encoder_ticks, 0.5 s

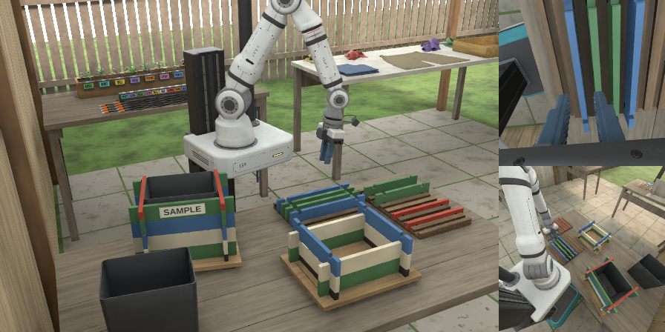R joints -44 24 134 -12 31 -23, 320 213 189, -3 -19 -98, 98 -21 1, 24. Torso joints 597. Base. Camera 1488 -856 880, -77 49 -41, 55 83 -3
1552,2319,3576,1908,2404,1785,24,597,0,0,2048

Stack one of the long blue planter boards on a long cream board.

1537,2317,3583,1905,2403,1783,24,597,0,0,2048
